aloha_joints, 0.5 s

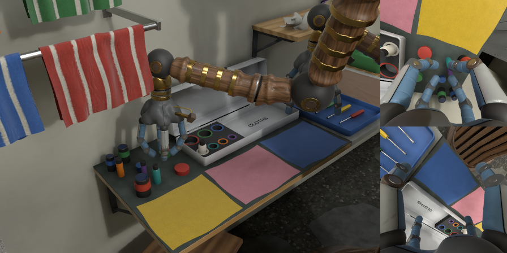R joints -20 -9 -8 124 -1 -115 -63, 402 -64 950, 0 0 -100, 0 100 0, 195, tips 0 -110 179, 109 0 179, 0 109 179, -109 0 179. L joints -35 18 71 97 -23 -100 -66, 552 456 891, -4 9 -99, -89 45 7, 39, tips 0 30 179, 30 0 179, 0 -29 179, -30 0 179. Torso joints 567. Base. Camera -261 929 1541, 70 -50 -52, -60 -80 -5
[-0.615, 0.321, 1.232, 1.686, -0.406, -1.753, -1.155, 0.20, 0.000, 0.030, 0.179, 0.030, 0.000, 0.179, 0.000, -0.029, 0.179, -0.030, 0.000, 0.179, -0.352, -0.155, -0.137, 2.162, -0.024, -2.008, -1.094, 1.00, 0.000, -0.110, 0.179, 0.109, 0.000, 0.179, 0.000, 0.109, 0.179, -0.109, 0.000, 0.179, 0.567, 0.000, 0.000, 0.000]

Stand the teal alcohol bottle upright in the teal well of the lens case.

[-0.539, 0.339, 1.214, 1.643, -0.431, -1.706, -1.172, 0.20, 0.000, 0.030, 0.179, 0.030, 0.000, 0.179, 0.000, -0.029, 0.179, -0.030, 0.000, 0.179, -0.351, -0.155, -0.137, 2.162, -0.024, -2.008, -1.094, 1.00, 0.000, -0.110, 0.179, 0.109, 0.000, 0.179, 0.000, 0.109, 0.179, -0.109, 0.000, 0.179, 0.567, 0.000, 0.000, 0.000]
